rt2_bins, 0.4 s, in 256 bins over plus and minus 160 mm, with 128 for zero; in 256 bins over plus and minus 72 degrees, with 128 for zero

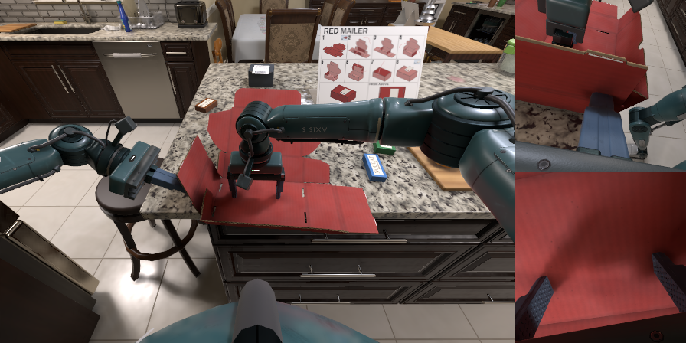R 479 3 930, 5 0 -100, 2 100 0, 100. L 428 156 1009, -6 -88 -46, -100 7 -1, 0. Base. Head 0 43. Camera 111 0 1347, 73 0 -68, 0 -100 0

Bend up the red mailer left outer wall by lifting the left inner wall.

0 128 128 128 128 128 128 24 91 152 134 141 112 117 223 128 128 128 128 128
